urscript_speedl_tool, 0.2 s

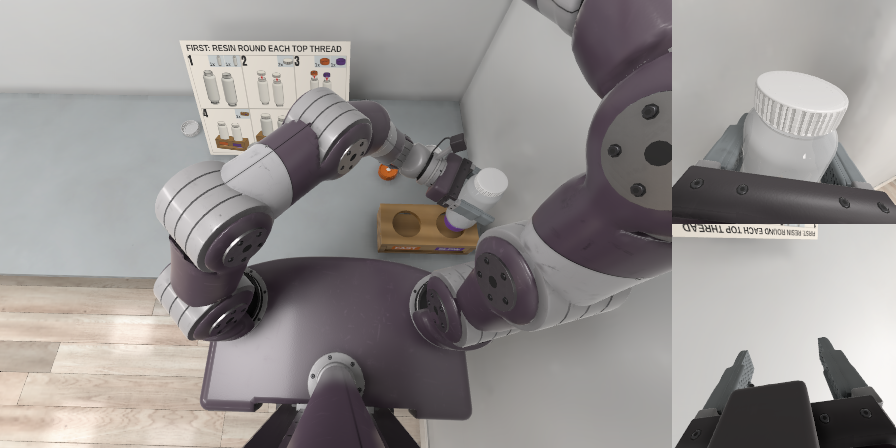R -8 220 514, -58 37 73, -82 -21 -54, 78. L 313 540 264, 87 16 -46, -47 0 -88, 70. Base. Head 2 68. Camera 769, 0 93 37, 100 0 0

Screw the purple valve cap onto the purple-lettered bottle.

speedl(in_tool([0.000, 0.000, 0.000, 0.00, 0.00, 0.00]), a=5) # right
rq_move(43) # right
speedl(in_tool([0.000, 0.000, 0.000, 0.00, 0.00, 0.00]), a=5) # left
rq_move(90) # left
set_base([0.000, 0.000, 0.00])
set_head([0.00, 0.00])
